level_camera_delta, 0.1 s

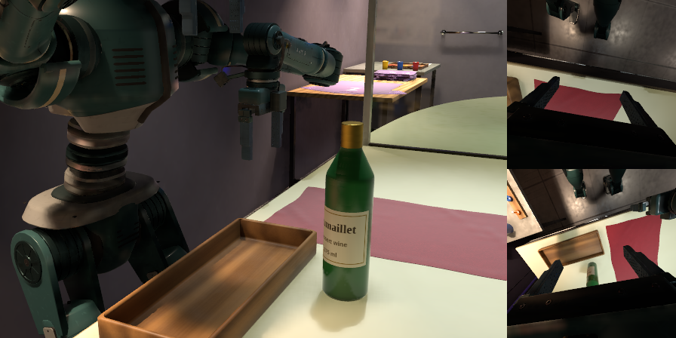R -58 16 847, 0 100 0, 51 0 86, 110. L 17 254 1068, 0 100 0, 49 0 87, 110. Base. Camera 363, 0 27 96, 100 0 0

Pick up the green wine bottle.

R500500500 L500500500 B515532508
